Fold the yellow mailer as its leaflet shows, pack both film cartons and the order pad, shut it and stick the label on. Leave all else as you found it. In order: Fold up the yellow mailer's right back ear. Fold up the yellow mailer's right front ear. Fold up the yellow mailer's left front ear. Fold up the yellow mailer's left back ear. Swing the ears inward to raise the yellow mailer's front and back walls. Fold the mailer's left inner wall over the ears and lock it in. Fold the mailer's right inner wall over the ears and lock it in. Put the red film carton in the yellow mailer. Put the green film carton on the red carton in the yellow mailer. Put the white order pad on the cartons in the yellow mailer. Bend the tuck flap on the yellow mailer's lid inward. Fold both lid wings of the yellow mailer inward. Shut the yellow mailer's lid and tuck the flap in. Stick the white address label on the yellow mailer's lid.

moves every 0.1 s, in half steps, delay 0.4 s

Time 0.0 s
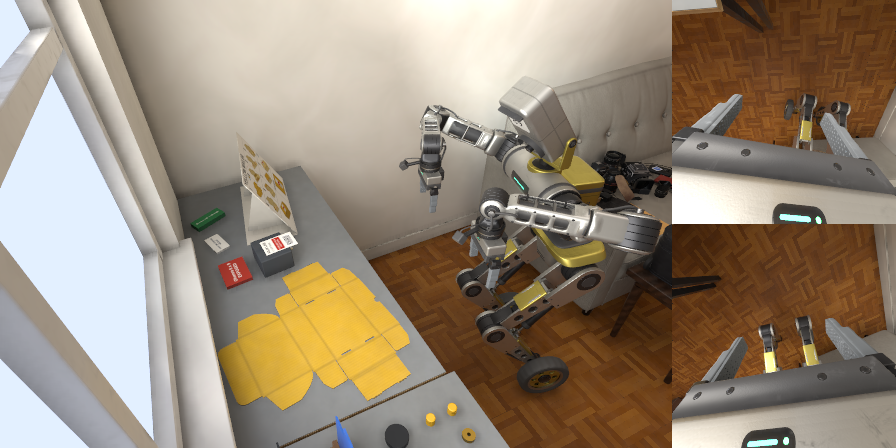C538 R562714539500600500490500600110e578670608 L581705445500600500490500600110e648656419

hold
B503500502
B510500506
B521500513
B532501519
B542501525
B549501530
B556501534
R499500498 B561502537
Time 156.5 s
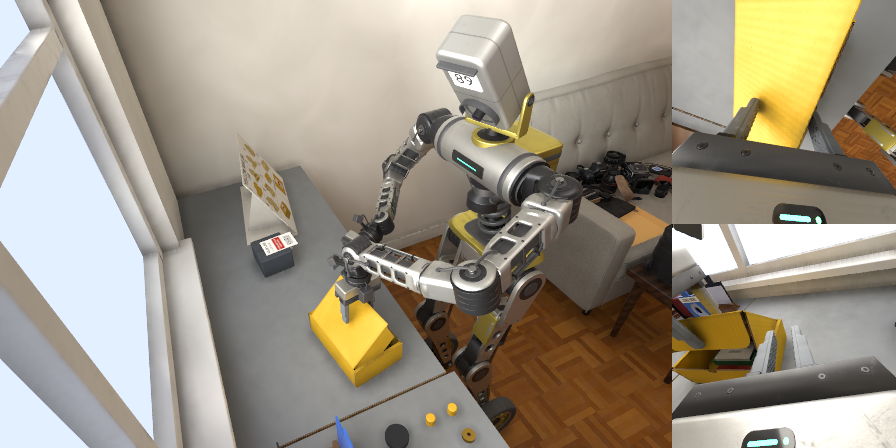C538 R483718466431521431430501571022e539699573 L497722427493600495583509555065e554653383

L516530509513500479500
L519526511522500468500
L521524513521500469500
L522532512515500476500
L518540509511500483497
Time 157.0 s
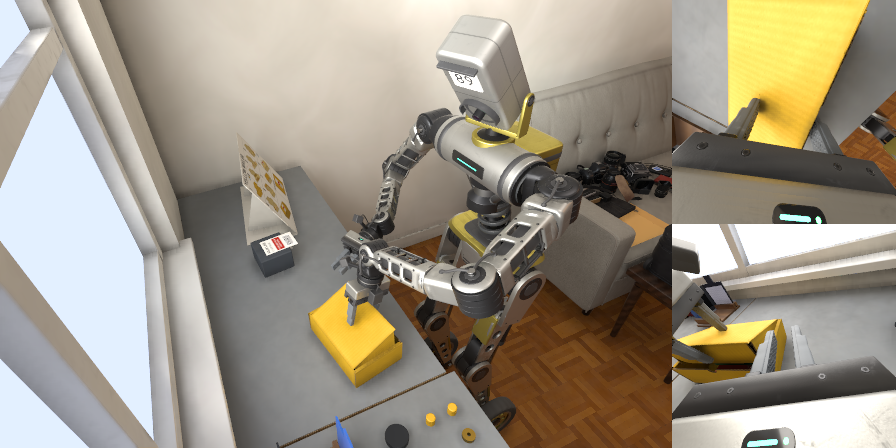C538 R483718466431521431430501571022e539700573 L499728428482598488582522554066e555654383

L516540506
L512520504
L509494503
L506470501
L503448501
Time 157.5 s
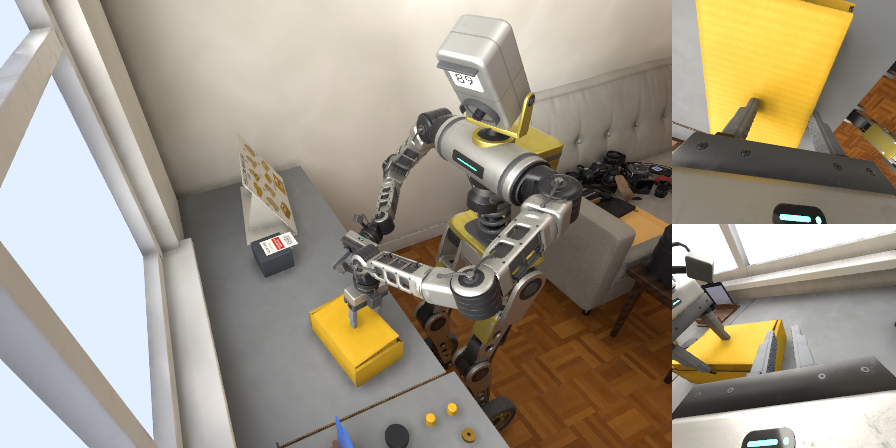C538 R483718466431521431430501571022e539699573 L502732430494600497583507555070e555657384

L501446502
L500458500
L500476500
L500492500
hold
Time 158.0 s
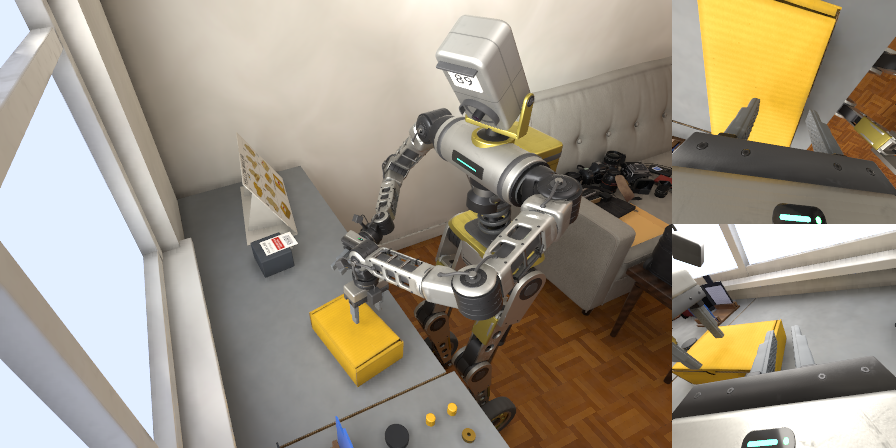C538 R483718466431521431430501571022e539700573 L503725431499600500584501555066e555656383

hold
B496500498
B485500492
B470500483
B456501475
B449502471
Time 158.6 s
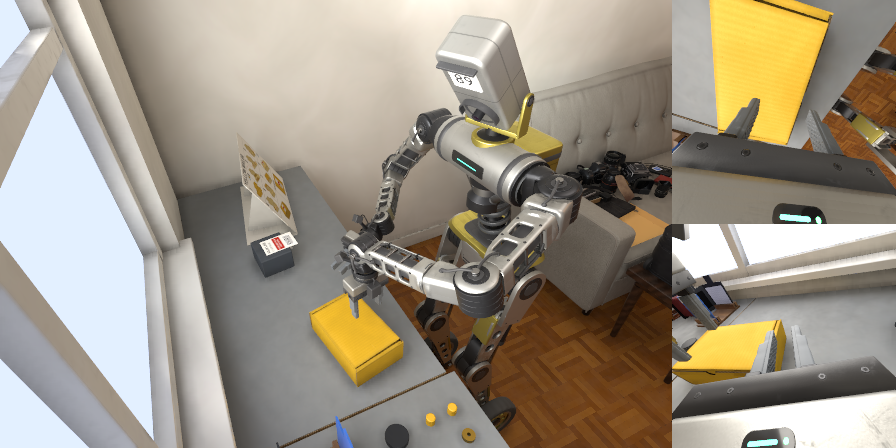C538 R483718466431521431430501571022e539699573 L503721430500600500583500555066e555653382

R501500502 L501498502 B449502472
B457501477
B471500484
L498502497
R495502496
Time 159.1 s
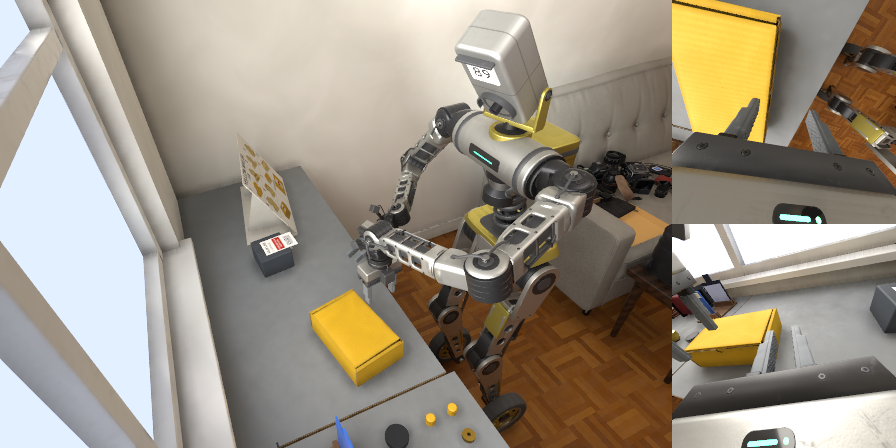C538 R497718481426521436435501576022e561700584 L515721444500600500587500549066e564653392

hold
hold
hold
hold
hold
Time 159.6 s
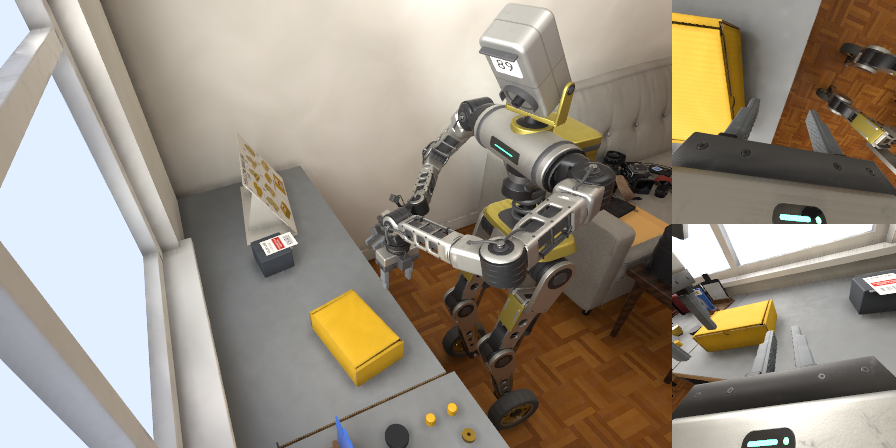C538 R509718491423521440439501579022e578699590 L526721453499600500589501545066e571653399

R487502513508500509500
R471506532519498521500
R450510551532498537500
R433510566541498547504
R425510572548498550500e492484517
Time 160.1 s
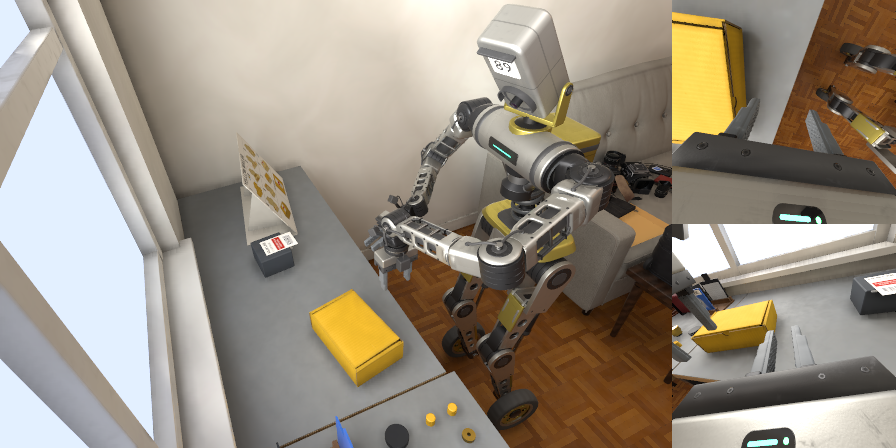C538 R508718490423521440439501579022e577700590 L525721453500600500589500545066e571653398

R421506572551500550505e484484513
R417498570553502551500e477484508
R416492565555504550503
R415484559557506546500
R413478553560506544503
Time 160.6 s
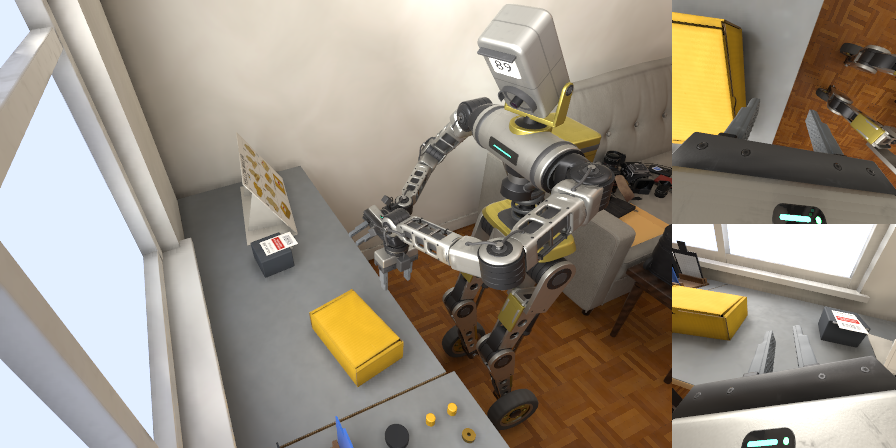C538 R494721504418512443444457571026e576696594 L525721453500600500589500545066e571653398

R413472546561508541500
R417468538558508536500
R436470526547508527500
R455478518533506517500
R478490510517502508500
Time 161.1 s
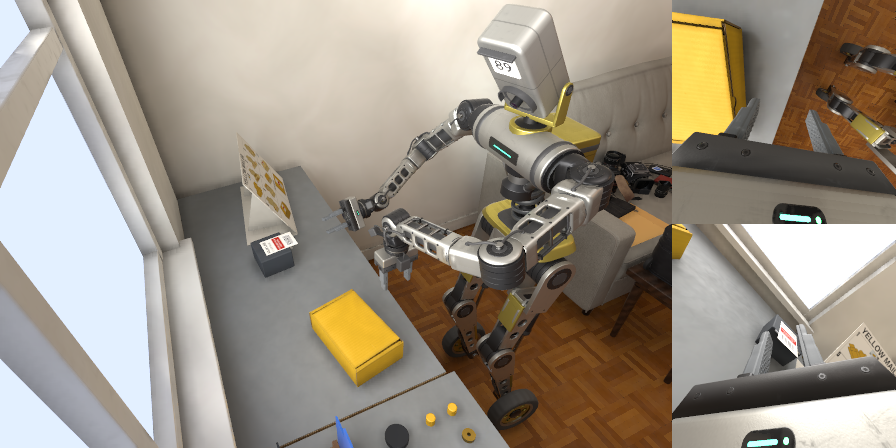C538 R471718521414502449477409536035e568692595 L525721453500600500589500545066e571653398

hold
hold
hold
hold
R499500498
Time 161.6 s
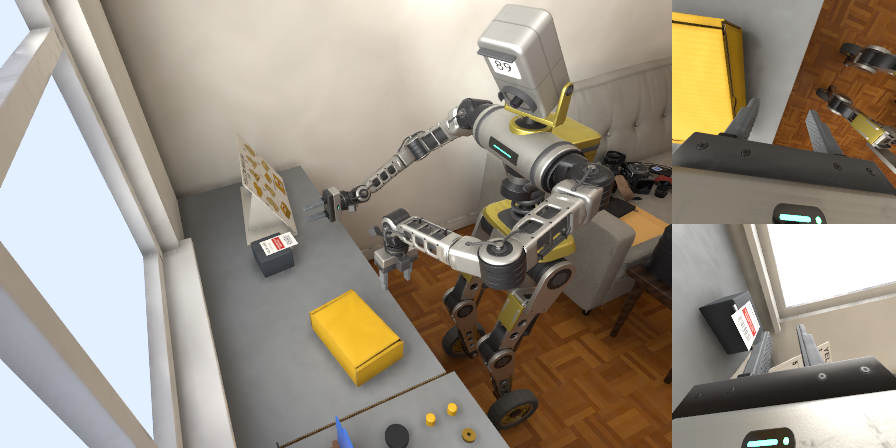C538 R456711527411500454500400500035e561690592 L525721453500600500589500545066e571653398

hold
R499500498
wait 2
R496524501
R491550501500502500500
R488578501
R486592500
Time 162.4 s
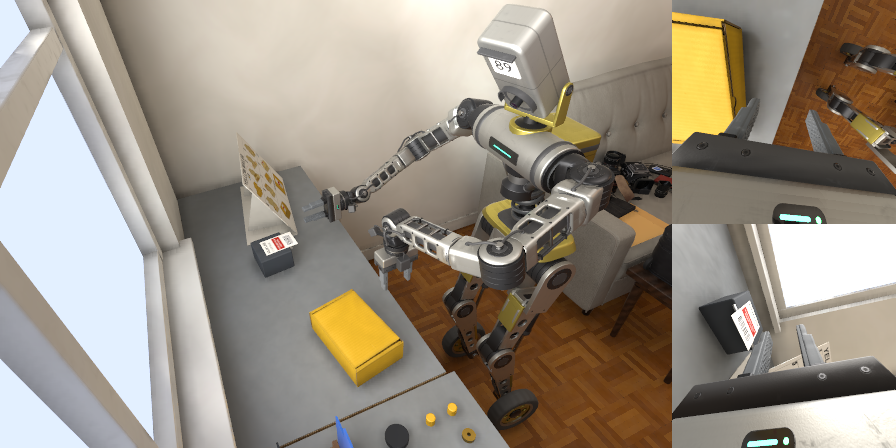C538 R456711527411500454500400500035e561690592 L525721453500600500589500545066e571653398

R475574495
R464544486
R462520482
R463508481
R466502484
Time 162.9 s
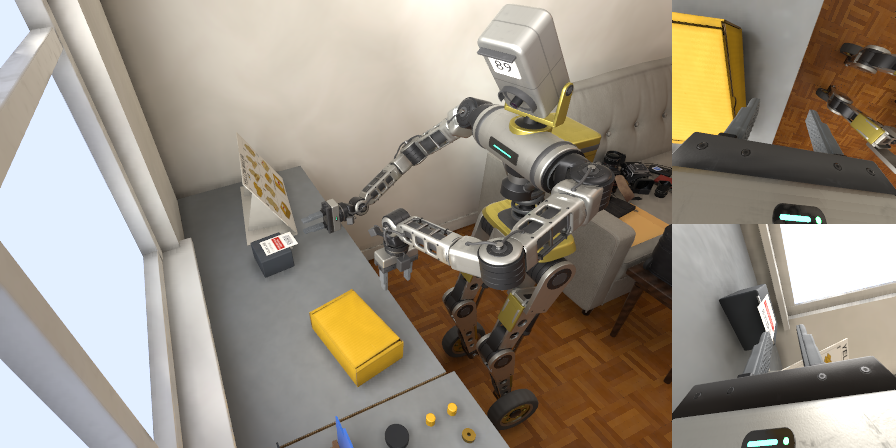C538 R453726527411500455500400500035e556692585 L525721453500600500589500545066e571653398

R471500486
R483500492
hold
hold
R500500500500500500489
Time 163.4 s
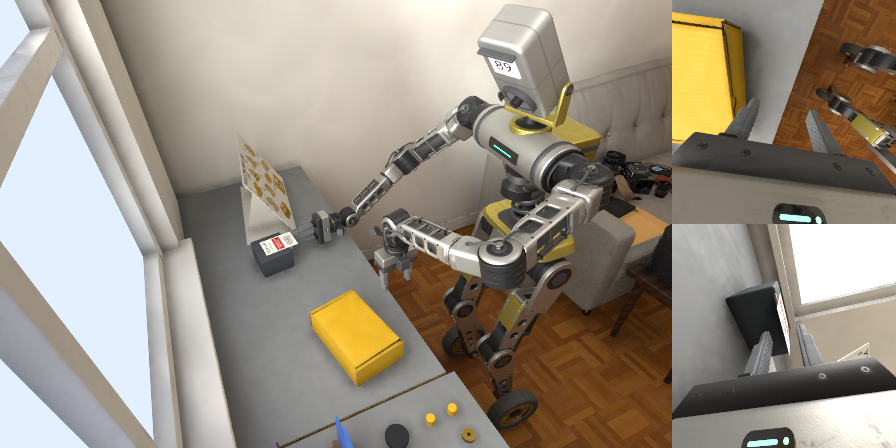C538 R444732523411500455500400500035e547692572 L525721453500600500589500545066e571653398

hold
hold
hold
R500498500500500500488
hold
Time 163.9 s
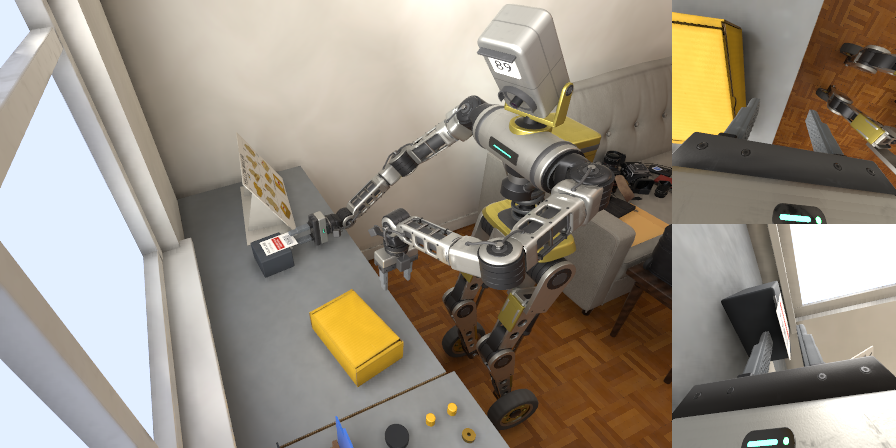C538 R442732522411500455500400500035e546692570 L525721453500600500589500545066e571653398

R501500502500500500488
R505494504
R512484507
R518476509
R517470508
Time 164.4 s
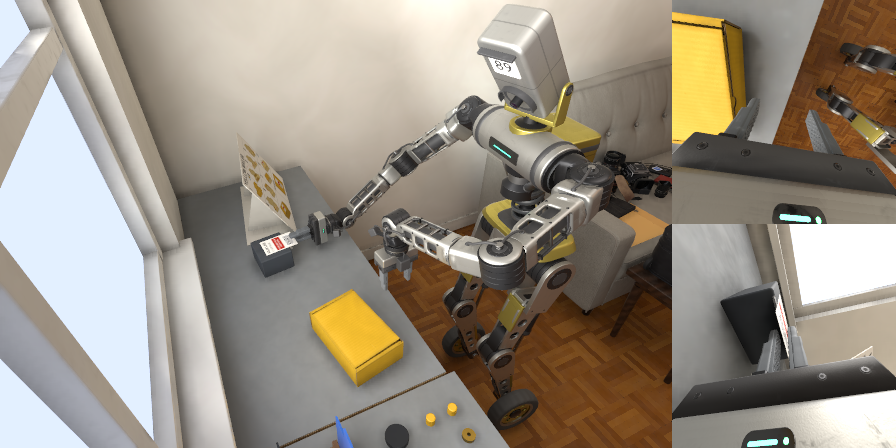C538 R442732522411500455500400500012e546692570 L525721453500600500589500545066e571653398

R517466508
R518460509
R516456509
R513456506
R508472502
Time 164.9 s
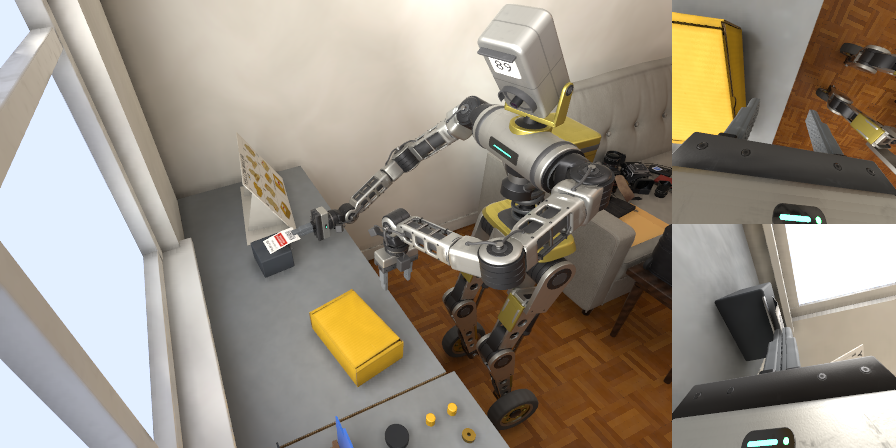C538 R444727523411500455500400500000e549691577 L525721453500600500589500545066e571653398

hold
hold
hold
hold
Re491488504
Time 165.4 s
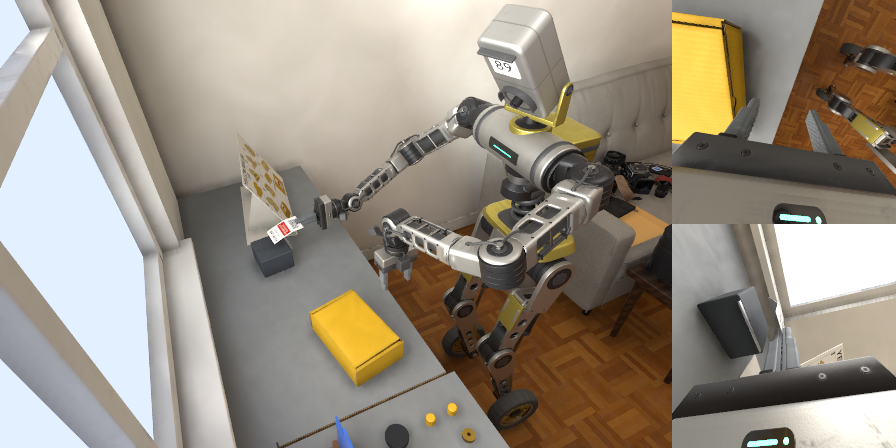C538 R448717525411500455500400500000e554690585 L525721453500600500589500545066e571653398

Re482474509
Re476470511
Re477470508
Re477470506
Re476470504
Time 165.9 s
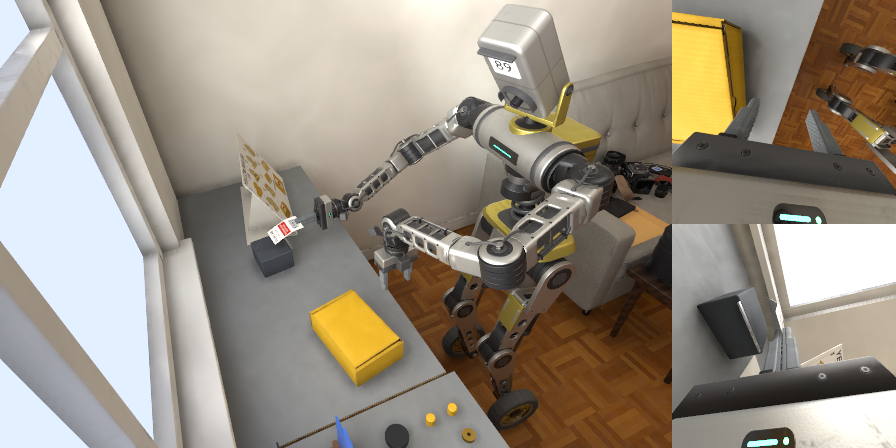C538 R448717525411500455500400500000e554689586 L525721453500600500589500545066e571653398

Re478470503
Re477470501
Re477470498
Re478472496
Re478472493
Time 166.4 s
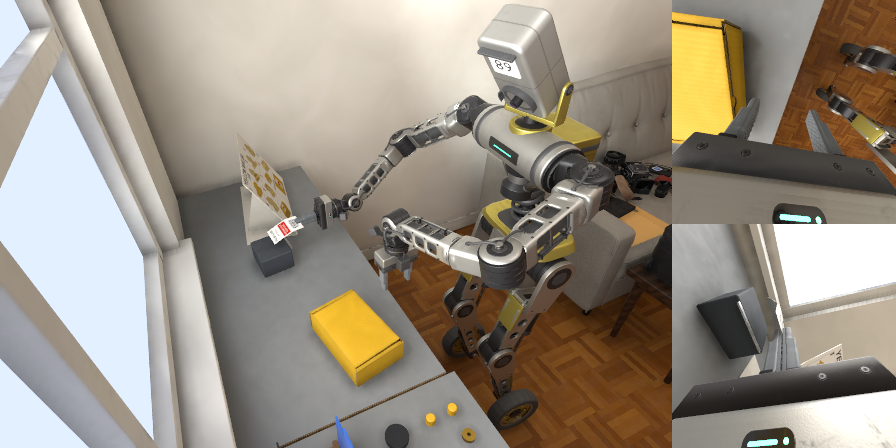C538 R448717525411500455500400500000e547681588 L525721453500600500589500545066e571653398

Re478474493
R500500500
hold
hold
hold
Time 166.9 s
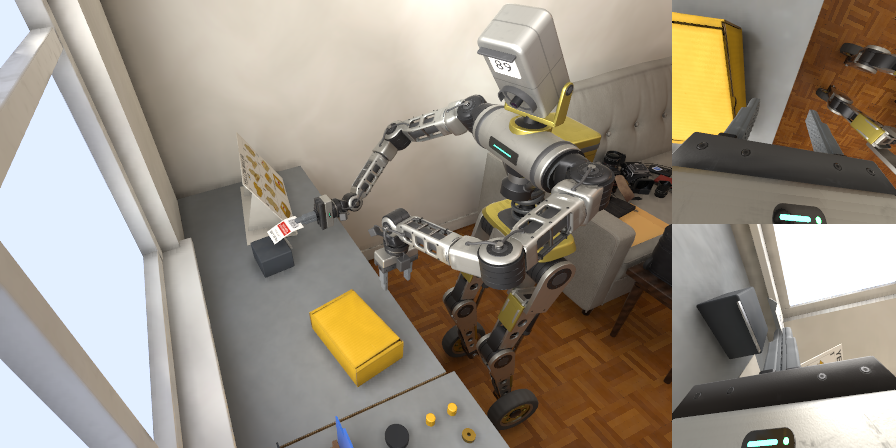C538 R448717525411500455500400500000e541674587 L525721453500600500589500545066e571653398

R502500496 L499498498500498500500
R509500482 L497494488501490502500
R521500462 L492488474501480502500
R535498433500498500500 L487480458501466504500
R547496411e492512477 L482476447502456506494
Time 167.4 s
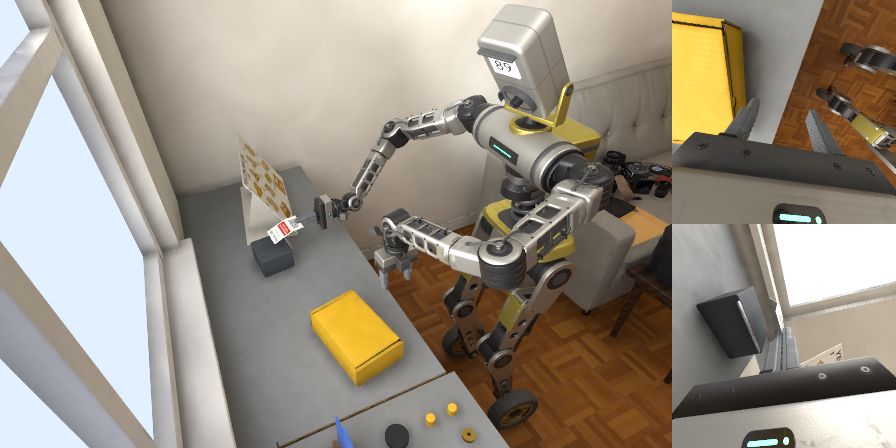C538 R448717525411500455500400500000e540672587 L525721453500600500589500545066e571653398

R554496401500496500500e489514469 L480474441502452506500
R555496398e490520463 L477474441502450506495
R555498398500496500500e491524458 L472474444503448508500
R557498397e491526451 L467476447503446508496
R555498398500496500500e492528445 L459478450503444508500
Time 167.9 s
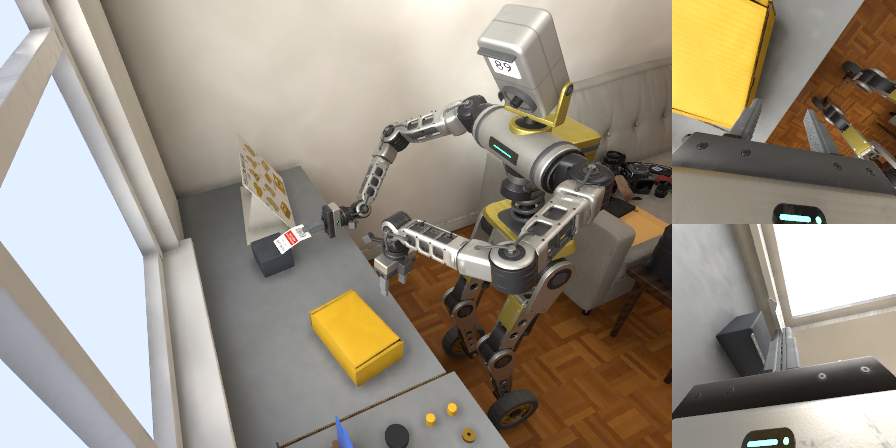C538 R455717512411500454500400500000e539674584 L522717445496600501576502565060e575651394

R554500397e495528438 L453482455500446507495
R554500397500496500500e498528432 L447486461500448507500
R557500397e500528428 L443488466502448506496
R556502400500496500500e504528423 L442490471503450508500
R555504398e509526420 L443492476501452509496
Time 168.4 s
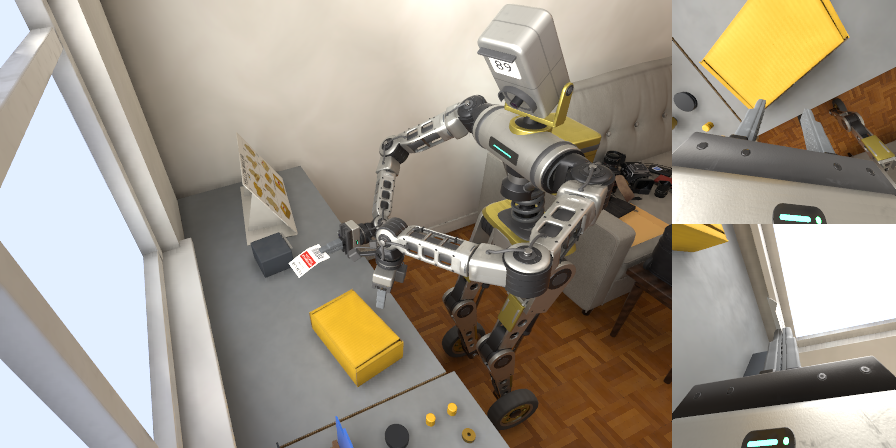C538 R472716482413500451500400500000e537680572 L513710428489599499531504595046e579649389

R555502398500496500500e514524416 L446496481500454507500
R557504397500496500500e519520413 L450502486502454506496
R554504401500496500500e525516411 L450506490502456506500
R552504408e528512416 L453512495502460506497
R540502427500498500500 L460512501502466506500
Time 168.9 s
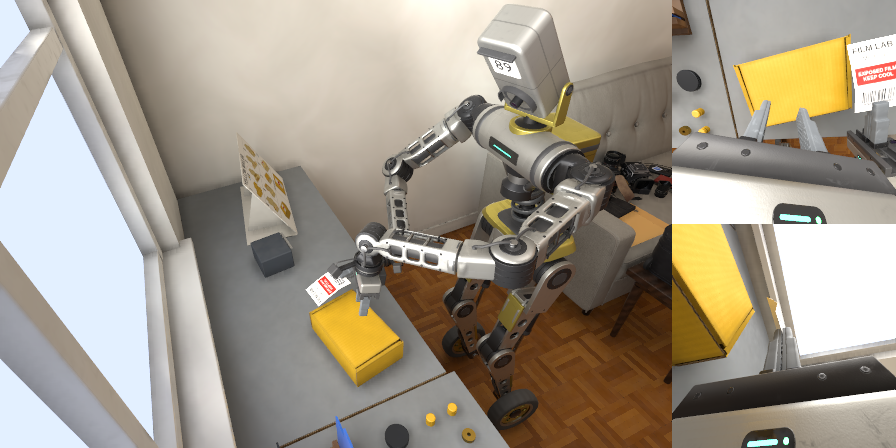C538 R486717457414500448500400500000e538688552 L499707421485599495488503599038e574648394

R528500448 L469510501501474504500
R514500474 L482504502499484503500
L494502502
hold
R500500500500498500500
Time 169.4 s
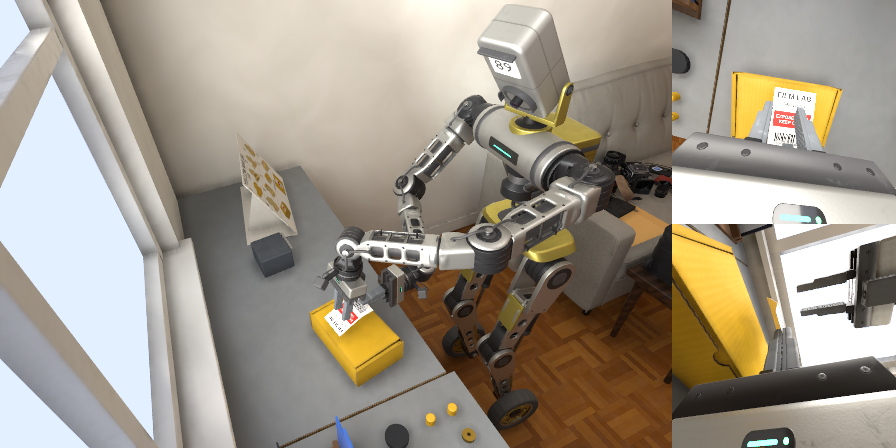C538 R500718431416500446500400500000e544692529 L486709418483598490449500586031e566649406

hold
hold
hold
hold
L499500498
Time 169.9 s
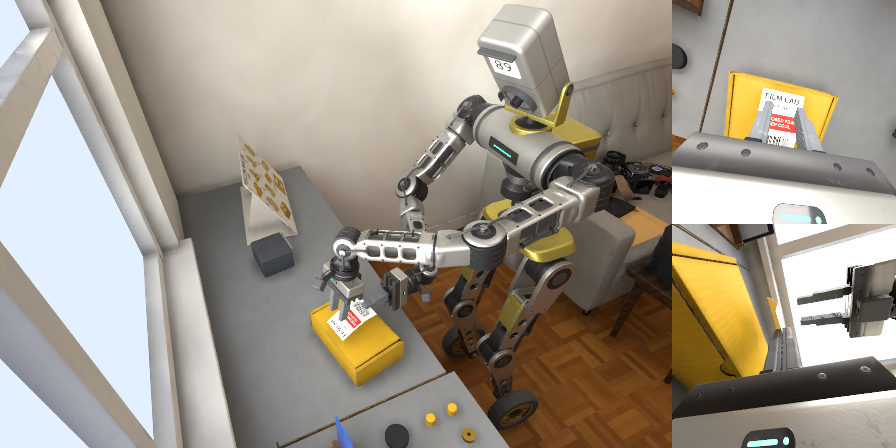C538 R501718429416500445500400500000e546692526 L485710418483598489445500584031e564650409

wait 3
R501510502 L501516502
R501520502 L502532503
R502526503 L503544505
R502528503 L502546503
R502530503 L503550505
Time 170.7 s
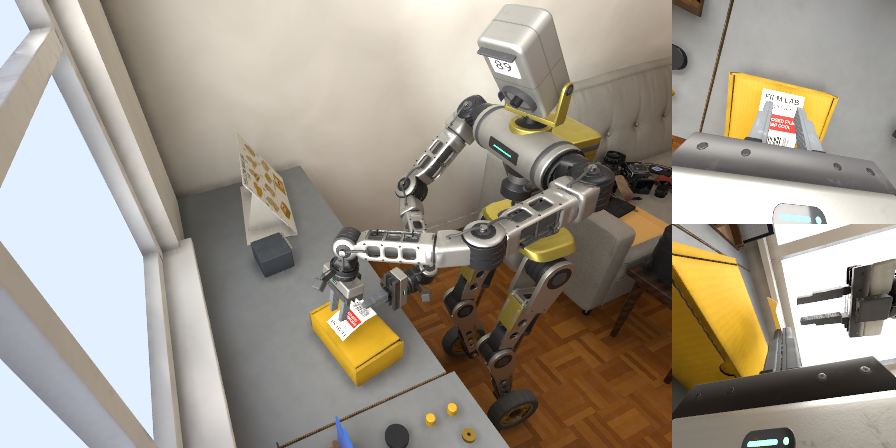C538 R501718429416500445500400500000e546692527 L484710418483598489445500584031e564650409

R502530503 L503548505
R502528503 L505544504
R501522502 L505540504
R503512501 L501532502
L500526500
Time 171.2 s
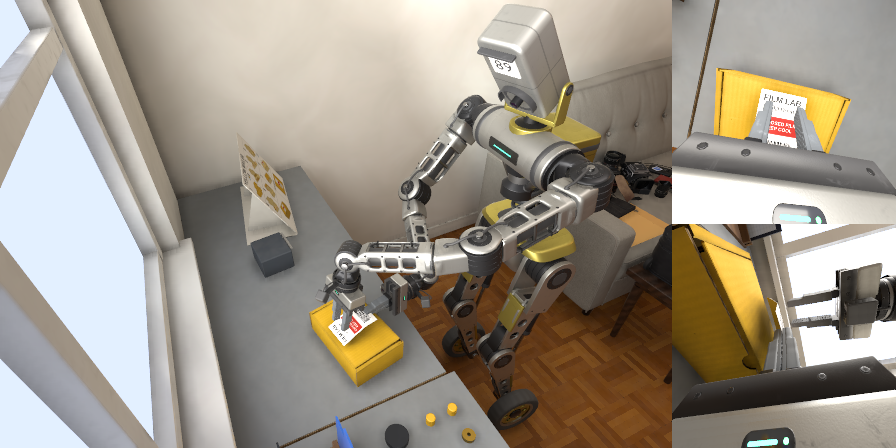C538 R502725430416500445500400500000e548694525 L485722419483598489445500584031e564655411

L500524500
R500502500 L500522500
R500498500 L500516500500502500500
R500496500500500500510
R500494500500500500508 L500510500
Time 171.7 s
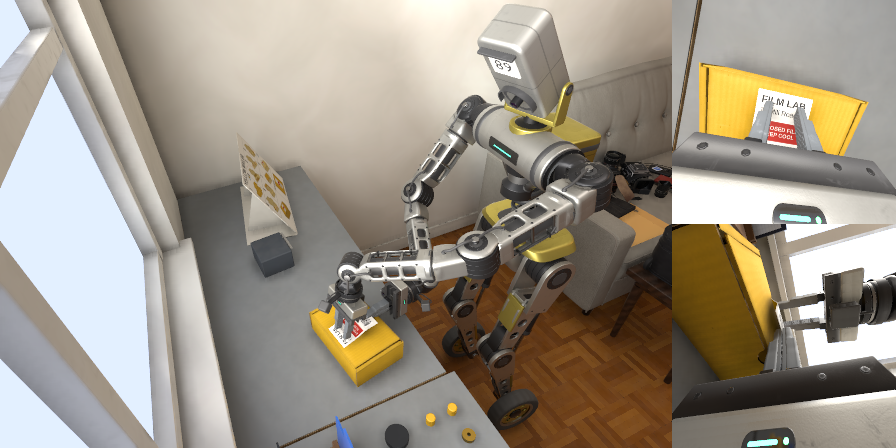C538 R502729430416500445500400500000e550695524 L486732420483598489445500584031e564661413

R501494502
R511496509498500501506
R526498517
R534502523
R541500525e497508528
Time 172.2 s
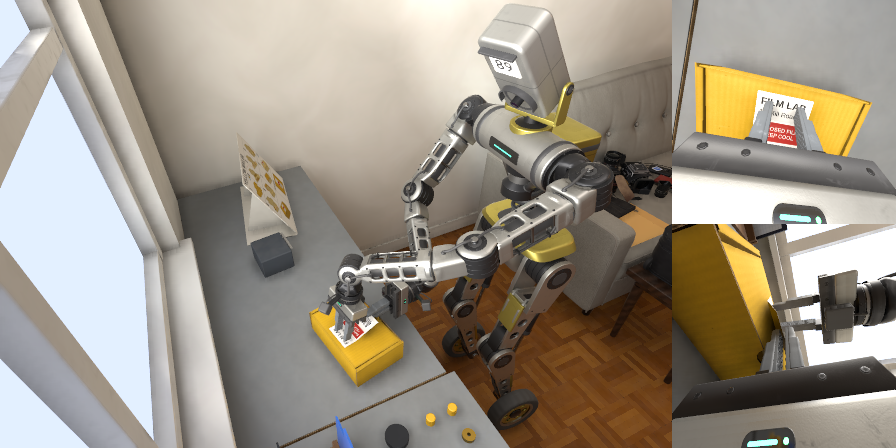C538 R502728430416500445500400500006e550695524 L486733420483598489446500584031e564662414

R554494534e497510536
R561488541e502512542
R553488537
R539490527 L500508500
R521496513 L501496502
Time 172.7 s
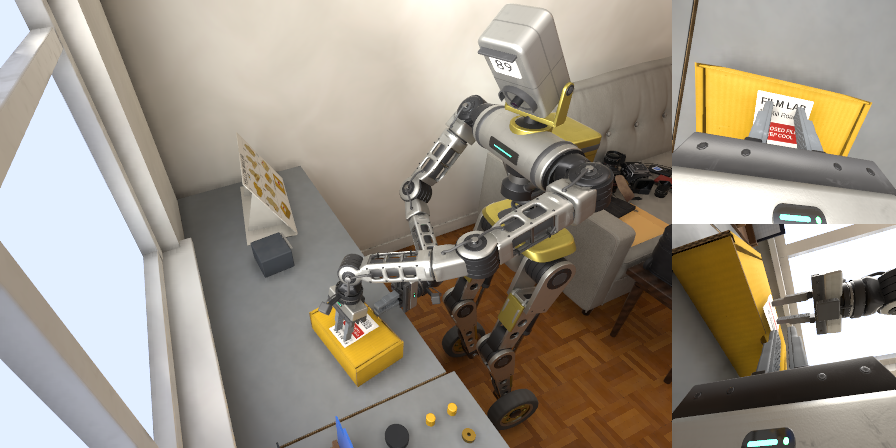C538 R511727436416500445500400500012e550697530 L486733420483598489446500584031e564662414

L506484506e504484481
L521480513
L535488520
L535502520
R500500500 L526514517
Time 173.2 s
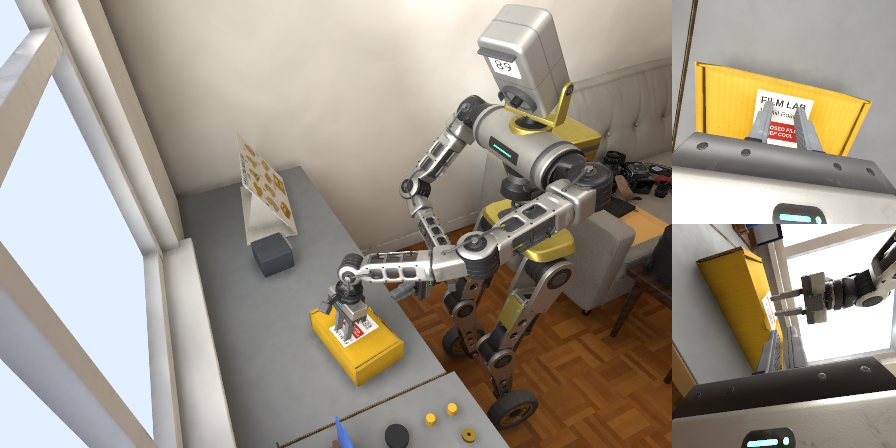C538 R522725443416500445500400500012e551700539 L486733420483598489446500584031e564661414

L517522511
L508522504
L501514502
L501508502
L502498503
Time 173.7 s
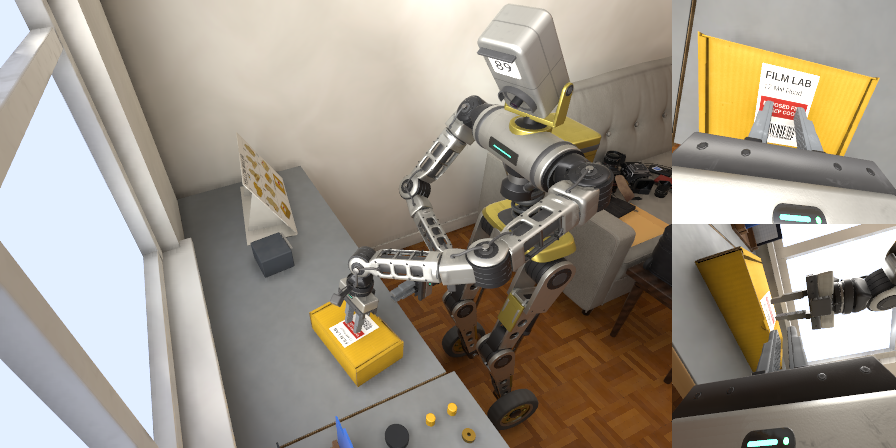C538 R522725443416500445500400500012e551700539 L493732425483598489446500584031e568660406

L508484504
L521480513
L532486519
L533502521
L527512518e508502490
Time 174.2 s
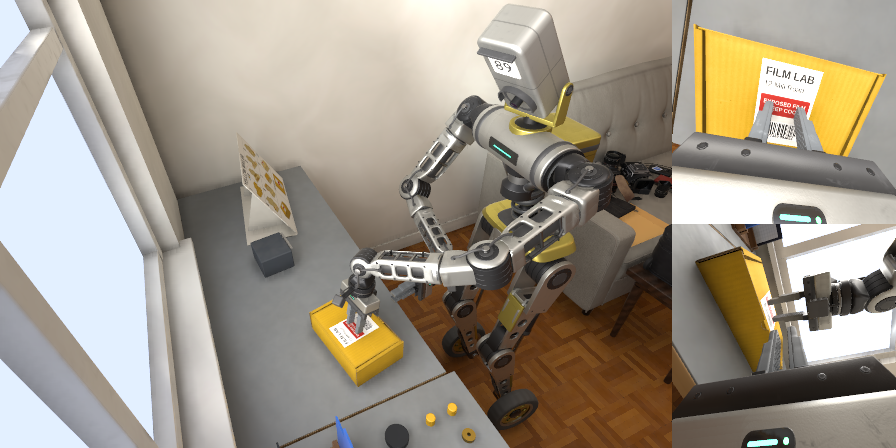C538 R522725443416500445500400500012e551700539 L494733426483598489446500584031e568661406

L517522511e503504498
L506522506
L501516502
L501510502
hold
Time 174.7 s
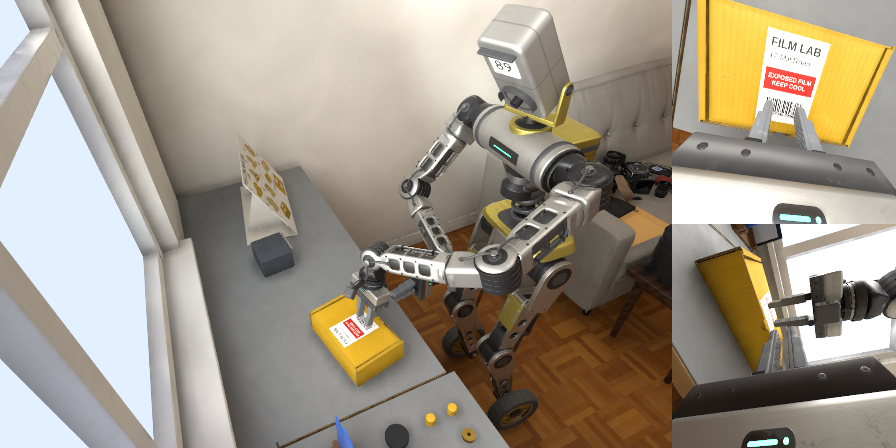C538 R522725443416500445500400500012e551700539 L501731430483598489446500584031e571660401

hold
R500492500 L501490502
R500482500502500499511 L501466502
R498474501 L496436498
R500470500500500500518 L492416496500500500510
R500470500 L490406492e494452492
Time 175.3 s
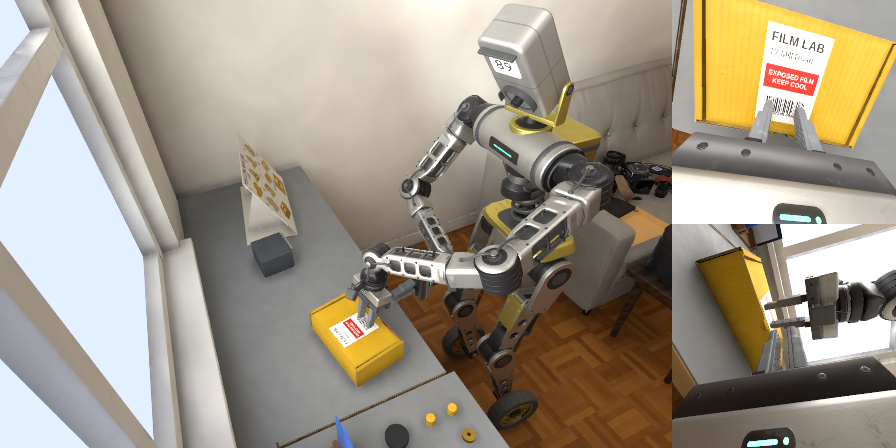C538 R522725443416500445500400500012e551700538 L502733430482598489446500584031e571660401

R500470500500500500529 L488404493500500500531e494450494
R500474500 L491420494e497458495
R499478498 L493442497
L496470498
R500496500
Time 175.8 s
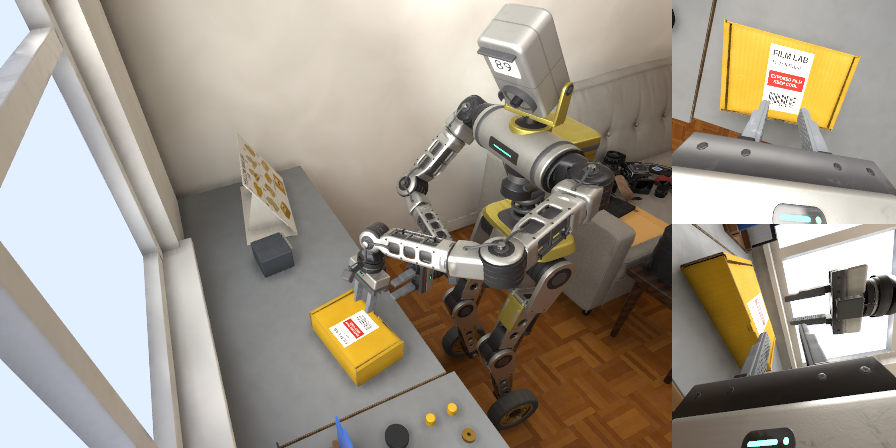C538 R522718443416500445500400500056e549698540 L500713429482598489446500584056e571652398

hold
hold
hold
L500500500
hold
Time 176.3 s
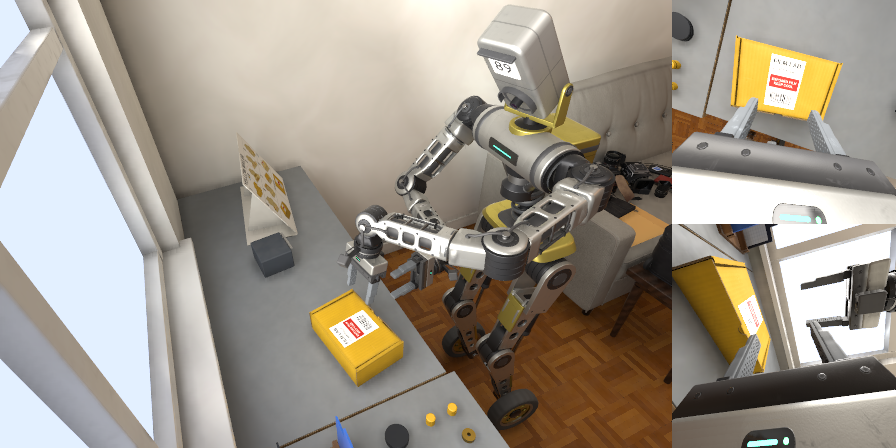C538 R522714443416500445500400500070e547698540 L499703429482598489446500584070e571646398

hold
hold
hold
hold
hold
